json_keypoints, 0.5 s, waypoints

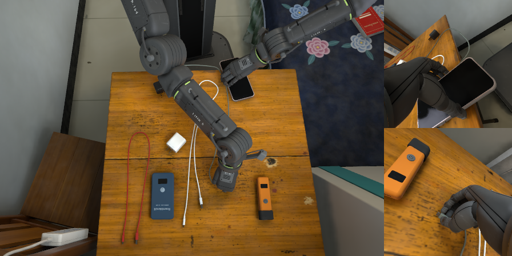R 651 -49 670, -21 17 -96, 85 -45 -26, 4, tips 13 32 103, 20 49 104, 5 49 104, -8 35 49, -18 34 44. L 308 71 668, -6 -1 -100, -4 100 0, 74, tips 13 5 105, 18 -81 105, 4 -82 105, -10 -82 102, -23 -75 92. Base. Camera 769 -193 1551, -33 8 -94, 23 97 0
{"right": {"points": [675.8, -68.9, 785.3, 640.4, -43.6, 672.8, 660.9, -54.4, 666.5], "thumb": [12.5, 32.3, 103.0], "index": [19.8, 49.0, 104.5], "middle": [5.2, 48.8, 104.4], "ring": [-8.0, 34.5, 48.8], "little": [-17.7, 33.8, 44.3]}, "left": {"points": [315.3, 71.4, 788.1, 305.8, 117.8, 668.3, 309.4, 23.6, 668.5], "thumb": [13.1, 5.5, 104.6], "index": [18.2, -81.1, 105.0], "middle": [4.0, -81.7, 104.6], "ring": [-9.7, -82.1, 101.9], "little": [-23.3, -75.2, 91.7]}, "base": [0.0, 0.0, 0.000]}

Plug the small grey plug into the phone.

{"right": {"points": [675.8, -68.6, 784.5, 640.8, -43.6, 671.9, 660.4, -53.9, 665.9], "thumb": [13.5, 33.3, 102.9], "index": [19.0, 47.2, 104.4], "middle": [5.2, 47.4, 104.1], "ring": [-8.0, 34.7, 52.1], "little": [-17.9, 33.7, 47.3]}, "left": {"points": [315.8, 71.0, 787.6, 306.4, 110.4, 667.9, 309.5, 31.5, 667.7], "thumb": [13.4, -15.7, 106.6], "index": [17.8, -68.1, 106.0], "middle": [3.8, -74.9, 104.8], "ring": [-10.0, -79.8, 102.2], "little": [-23.3, -74.4, 91.6]}}
